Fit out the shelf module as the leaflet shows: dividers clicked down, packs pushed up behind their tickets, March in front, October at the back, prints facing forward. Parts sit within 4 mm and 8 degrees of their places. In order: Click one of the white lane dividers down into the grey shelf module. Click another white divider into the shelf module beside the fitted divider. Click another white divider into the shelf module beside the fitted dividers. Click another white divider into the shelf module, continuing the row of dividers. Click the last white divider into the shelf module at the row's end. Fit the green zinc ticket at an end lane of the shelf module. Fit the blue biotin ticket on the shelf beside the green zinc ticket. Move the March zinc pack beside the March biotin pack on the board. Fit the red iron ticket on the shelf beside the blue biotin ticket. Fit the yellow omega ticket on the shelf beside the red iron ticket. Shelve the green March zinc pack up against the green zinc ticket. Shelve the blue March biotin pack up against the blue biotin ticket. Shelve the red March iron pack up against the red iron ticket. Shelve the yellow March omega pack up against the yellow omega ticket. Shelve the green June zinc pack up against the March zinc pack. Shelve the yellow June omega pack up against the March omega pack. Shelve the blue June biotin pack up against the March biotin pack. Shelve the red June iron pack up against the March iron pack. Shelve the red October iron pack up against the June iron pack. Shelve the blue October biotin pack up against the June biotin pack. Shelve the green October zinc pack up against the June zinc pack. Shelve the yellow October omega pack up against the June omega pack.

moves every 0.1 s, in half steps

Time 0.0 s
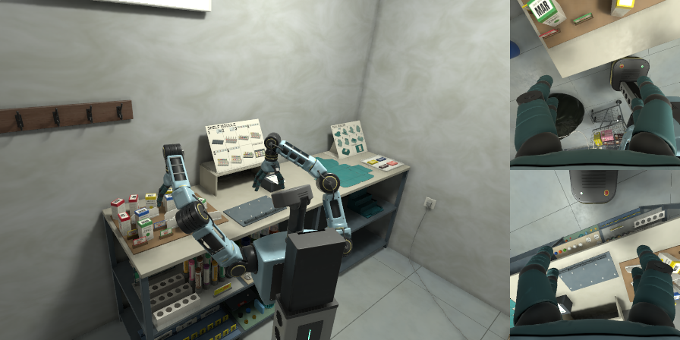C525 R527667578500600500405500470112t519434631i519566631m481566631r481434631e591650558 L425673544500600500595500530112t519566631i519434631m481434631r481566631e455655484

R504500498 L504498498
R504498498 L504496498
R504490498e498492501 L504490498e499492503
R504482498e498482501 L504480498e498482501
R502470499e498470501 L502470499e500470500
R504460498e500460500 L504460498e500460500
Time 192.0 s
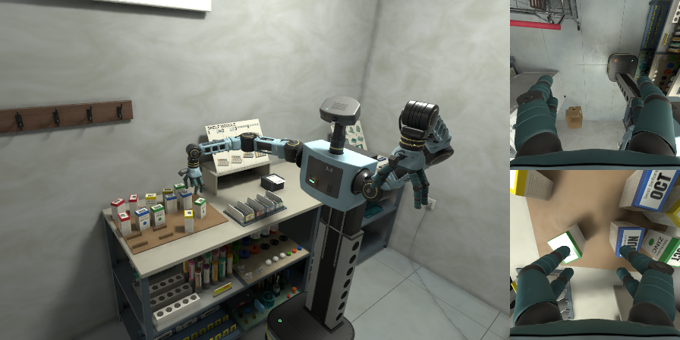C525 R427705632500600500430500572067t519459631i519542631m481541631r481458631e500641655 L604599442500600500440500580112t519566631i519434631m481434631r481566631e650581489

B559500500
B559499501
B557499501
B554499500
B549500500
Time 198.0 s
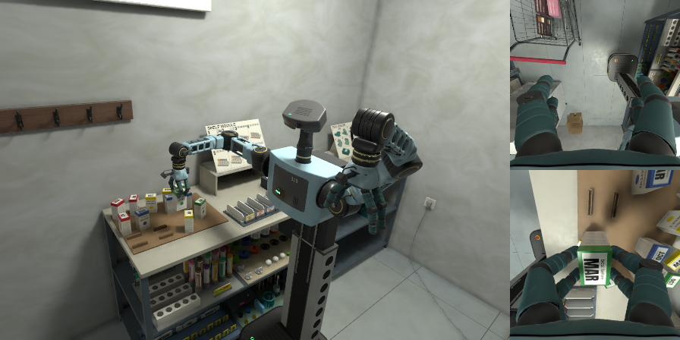C525 R423688588498600500433499574036t519474630i519526631m481526631r481474631e476635642 L565599412500600500440500580112t519566631i519434631m481434631r481566631e611581460

R651500446498506496500e542500530
R626500454498506496500
R597500467
R560500482
R531500491
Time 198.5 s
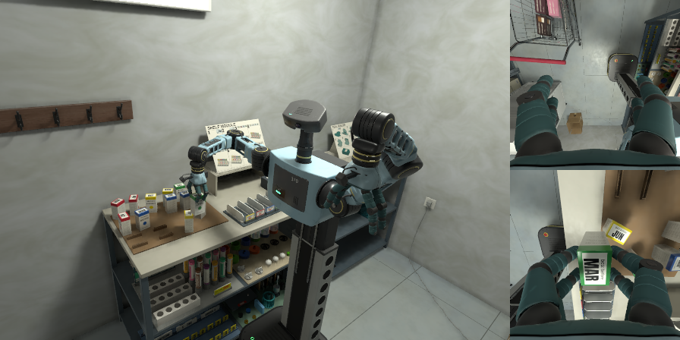C525 R444688580498600500435499576036t519474630i519526631m481526631r481474631e483635647 L565599412500600500440500580112t519566631i519434631m481434631r481566631e611581460

hold
hold
hold
hold
B498500500
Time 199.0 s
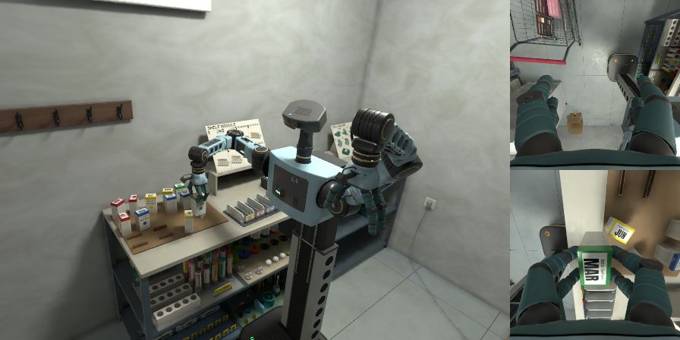C525 R444688580499600499435500576036t519474630i519526631m481526631r481474631e483635647 L565599412500600500440500580112t519566631i519434631m481434631r481566631e611581460

B493500500
B485500500
R506498504500500500500 B476500500
B467500500
B459500500
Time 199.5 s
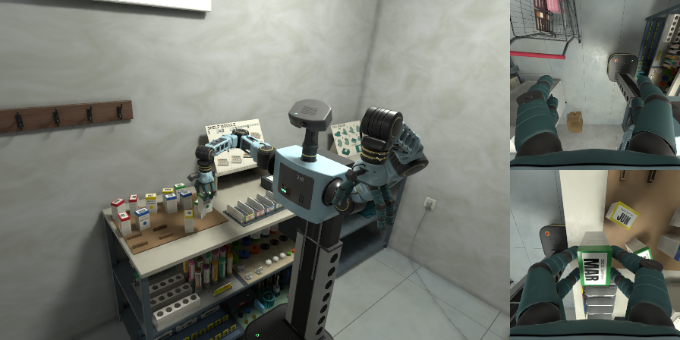C525 R453688587500600500435500576036t519474630i519526631m481526631r481474631e491635653 L574599419500600500440500580112t519566631i519434631m481434631r481566631e620581466

B452500501
B446500501
B441500500
B437500500
B433500500
